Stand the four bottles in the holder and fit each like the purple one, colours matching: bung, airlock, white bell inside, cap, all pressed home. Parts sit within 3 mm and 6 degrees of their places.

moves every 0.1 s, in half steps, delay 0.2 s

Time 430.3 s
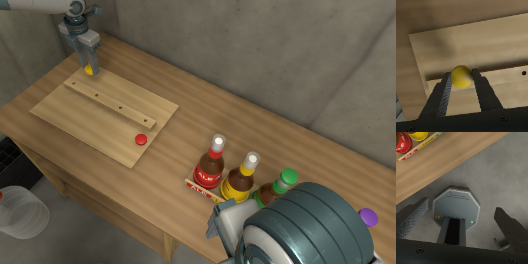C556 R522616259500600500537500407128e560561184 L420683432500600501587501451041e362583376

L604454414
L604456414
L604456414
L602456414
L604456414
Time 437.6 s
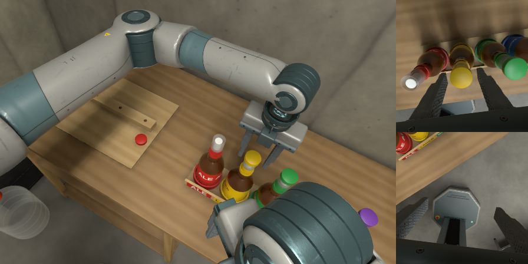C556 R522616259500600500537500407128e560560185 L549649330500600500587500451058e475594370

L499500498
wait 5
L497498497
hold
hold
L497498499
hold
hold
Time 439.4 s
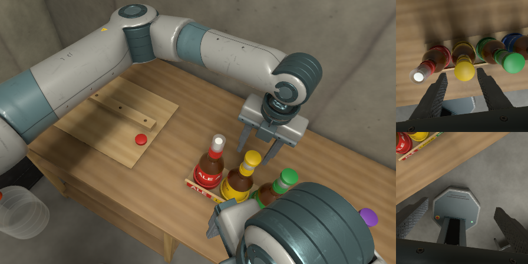C556 R522616259500600500537500407128e560560184 L545642330500600500587500451058e474591371

L371494521
L371504527
L376520534
L382536538
L390554542
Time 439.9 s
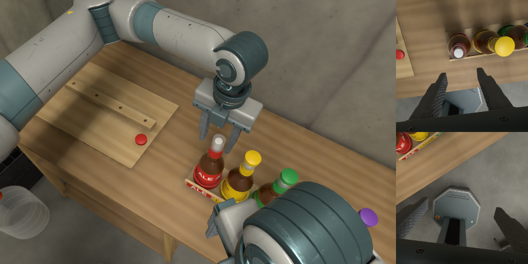C556 R522616259500600500537500407128e560560184 L520638334501600501587499451058e455589381

L397568545
L407576548
L412582550
L420584554
L422586555
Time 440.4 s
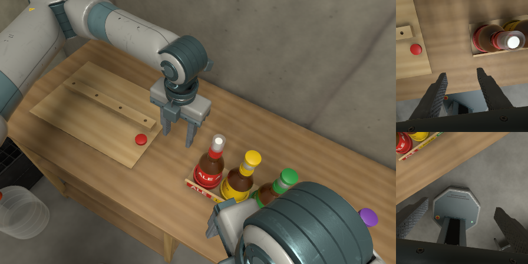C556 R522616259500600500537500407128e560560184 L498651344500600500587500451058e429594388

L426588560
L429588561
L433588566
L436588567500500500500
L441590569
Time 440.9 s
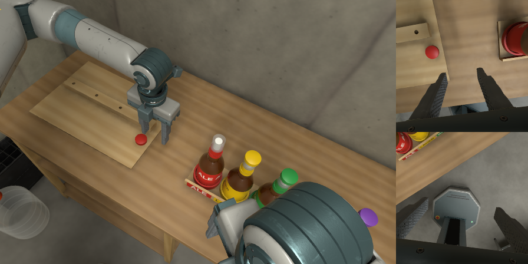C556 R522616259500600500537500407128e560560184 L482671357500600500587500451058e405597389

L444590566
L454584558
L465574548
L477558530
L487544516
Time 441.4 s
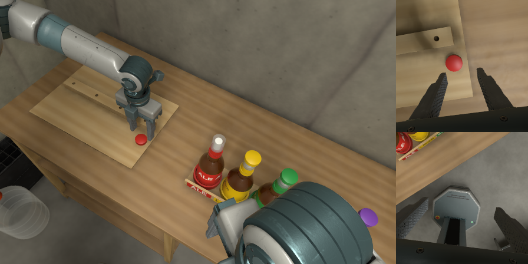C556 R522616259500600500537500407128e560560184 L470690371500600499587500451058e391597387

L495526504
hold
hold
hold
L497514497
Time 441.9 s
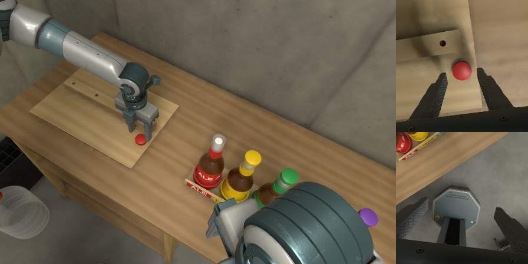C556 R522616259500600500537500407128e560560184 L468698375500600500587500451058e390598386

L497530497
L497544497
L499542498
L499530498
L499516498
hold
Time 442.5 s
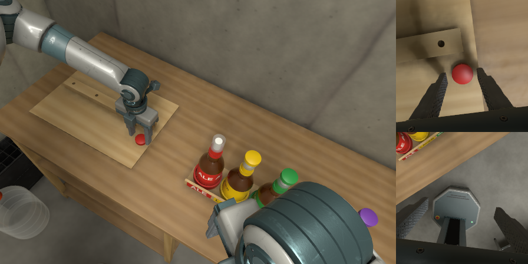C556 R522616259500600500537500407128e560560184 L468704375500600500587500451058e392600386

L499500498
hold
L499498498500500500460
L499496498500500500460
L499496498500500500460
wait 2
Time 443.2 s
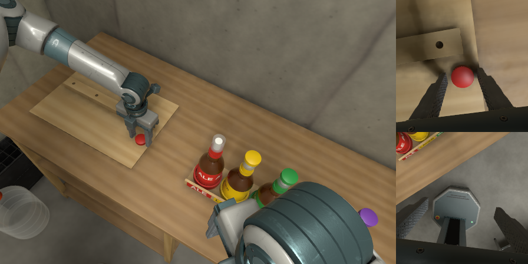C556 R522616259500600500537500407128e560560184 L468707375500600500587500451058e393601386

L499498496500500500460
L499498496500500500490
L499498496500500500490
L499490498502500499490
L499474498
L499456498
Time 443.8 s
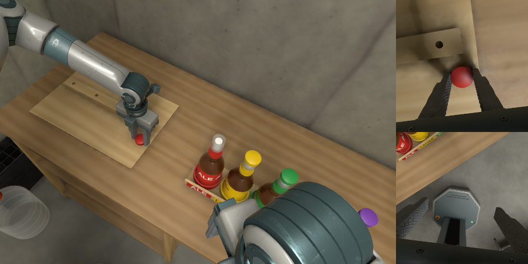C556 R522616259500600500537500407128e560560184 L468707375500600500587500451041e392601386

L499442496500500500500
L499440496
L499446498
L499462498
hold
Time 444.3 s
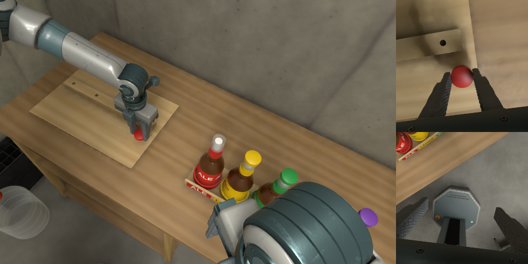C556 R522616259500600500537500407128e560560184 L468697375500600500587500451041e390598386

hold
L499496498
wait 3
L509476490
L525454482
L548426469e540500509
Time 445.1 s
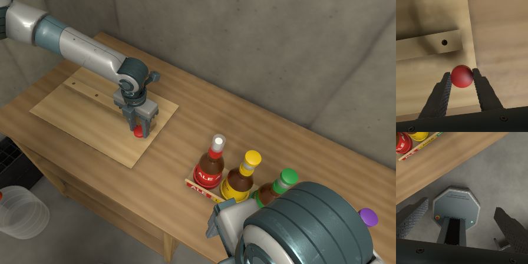C556 R522616259500600500537500407128e560560184 L468694375500600500587500451041e389597386

L568412459e560502512
L580404452e580502513
L585404448
L587404448
L587404448
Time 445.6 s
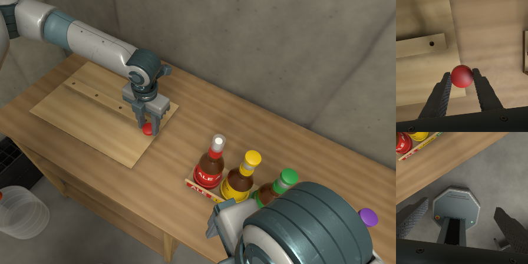C556 R522616259500600500537500407128e560561184 L479680369500600500587500451041e397597388

L587404448
L589404447
L589406447
L591410446
L595416445
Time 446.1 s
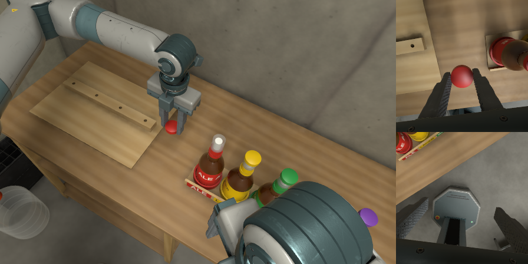C556 R522616259500600500537500407128e560560184 L498660358500600500587500451041e418596389

L598424442
L592440444e616476469
L582462450e599480469
L559488463
L539504474
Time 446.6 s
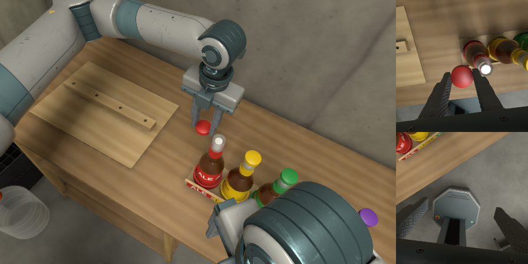C556 R522616259500600500537500407128e560560184 L518642347500600500587500451041e444592385

L518508487
L506506493
hold
hold
hold
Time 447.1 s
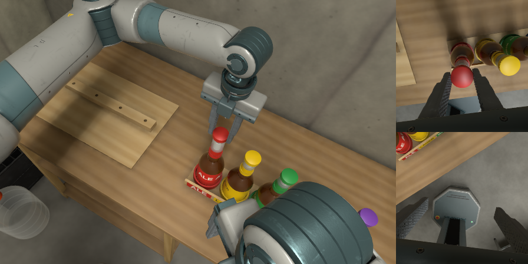C556 R522616259500600500537500407128e560560185 L527642342500600500587500451041e453591381

hold
L499500498
L499502498
L499508498
L499510496
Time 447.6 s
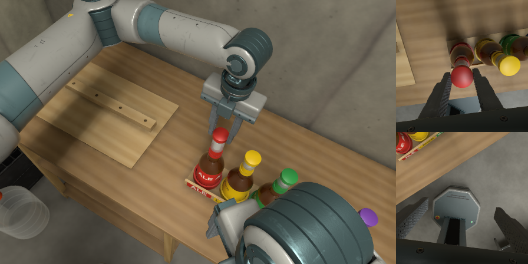C556 R522616259500600500537500407128e560560184 L527642342500600500587500451041e453591381

L499512496
L499510496
L499512496
L499512496
L499512496
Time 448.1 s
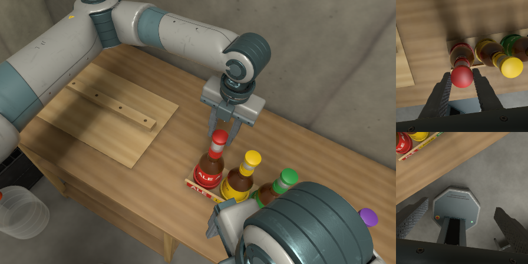C556 R522616259500600500537500407128e560560184 L527645342500600500587500451041e453592381

L499512498
L497512499
L497516497
L499514498
L499512496
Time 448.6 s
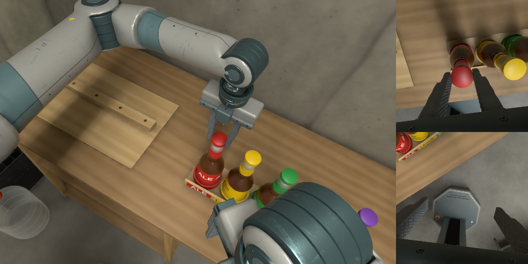C556 R522616259500600500537500407128e560560184 L527648342500600500587500451041e453594381

L499516496
L499522496
L499524498
L499530496
L499534496
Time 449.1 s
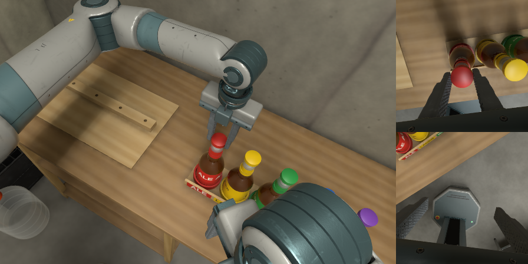C556 R522616259500600500537500407128e560560184 L527649342500600500587500451041e453595382

L499540496
L500500500
L499500498
hold
hold
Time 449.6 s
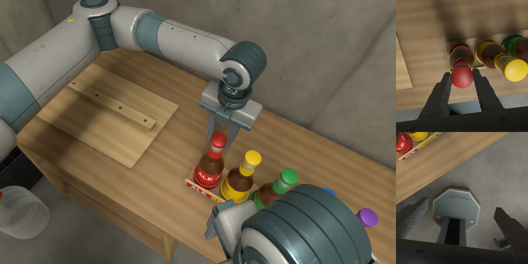C556 R522616259500600500537500407128e560561185 L527649342501600500587500451041e453595381

hold
hold
L497496497
L499492496
hold
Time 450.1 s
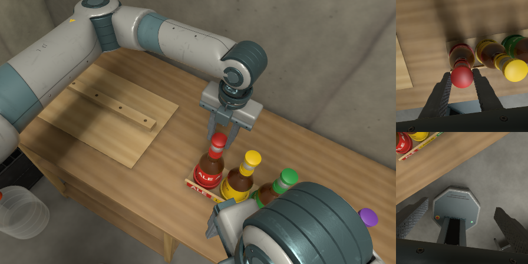C556 R522616259500600500537500407128e560560184 L527649342500600500587500451041e453595381

hold
hold
hold
L497494497
L497498497501500502517
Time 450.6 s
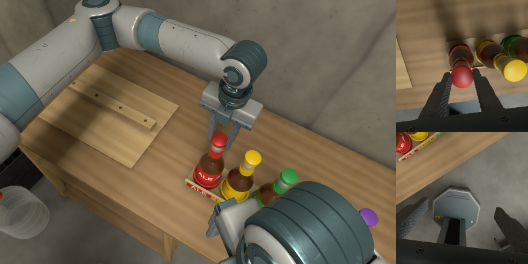C556 R522616259500600500537500407128e560560184 L527649342501600500587499451041e453595382

R499500496
hold
hold
hold
hold
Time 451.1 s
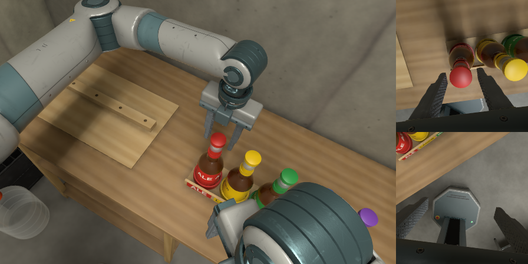C556 R522616259500600500537500407128e560560184 L527649342500600500587500451058e453595382

hold
hold
hold
L496474495
L493450488
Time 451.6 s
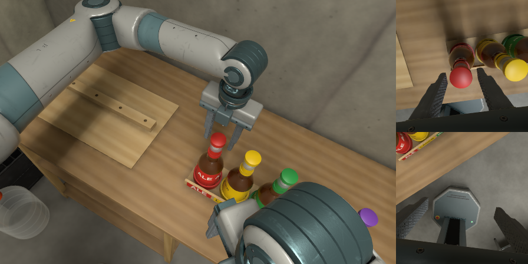C556 R522616259500600500537500407128e560560184 L527649342500600500587500451058e453595381

L482424468
Re501504502 L468416444500500500532e513452495
L455422421e511438496
L448436407e512430493
L448454408e517444489
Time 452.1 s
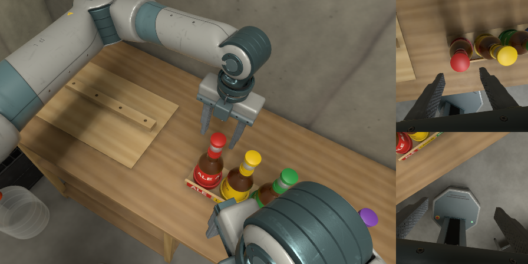C556 R522616259500600500537500407128e560560184 L524637337500600500587500451083e454590381

L454470417e521466488
L466486438
L476500458
L486506475
hold
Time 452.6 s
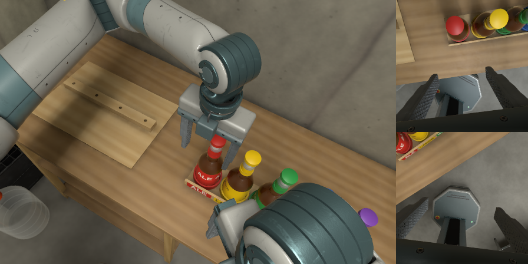C556 R522616259500600500537500407128e560560184 L515629320500600500587500451090e457579380

hold
hold
hold
hold
hold
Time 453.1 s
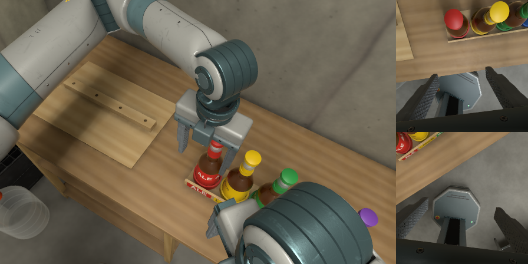C556 R522616259500600500537500407128e560560185 L514630318500600500587500451090e458579379

hold
hold
hold
hold
hold
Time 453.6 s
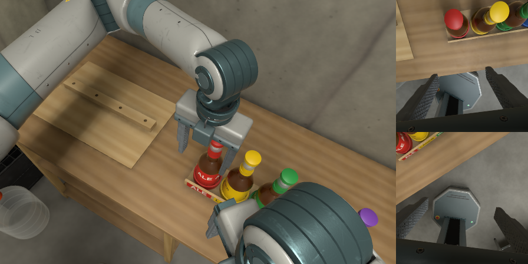C556 R522616259500600500537500407128e560560185 L514630318500600500587500451090e458579379

done
